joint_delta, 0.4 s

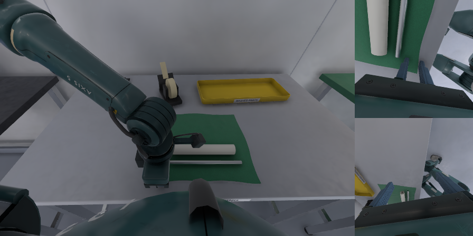R joints 32 103 -16 115 -59 93 -91, 320 -390 157, 3 26 -96, -91 -39 -13, 110. L joints 120 22 -118 137 -81 61 24, 258 73 19, 1 1 -100, -99 -14 -1, 26. Torso joints 260. Base. Head 8 45. Camera 110 11 390, 70 10 -71, 14 -99 0

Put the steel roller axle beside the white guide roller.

R611351372571426505731500 L497498496500494497503500 T503
